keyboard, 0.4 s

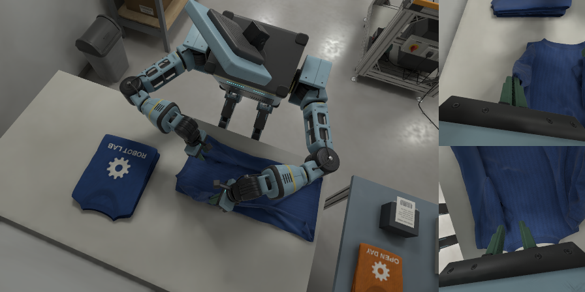R -30 1064 453, 30 95 -12, -40 1 -92, 30. L 14 1007 234, -58 82 -1, 35 26 90, 3. Base. Camera 1159, 3 91 42, 100 -4 0

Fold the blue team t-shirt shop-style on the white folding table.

R> d13 f40 s10 i4 e6 j7 L> z3
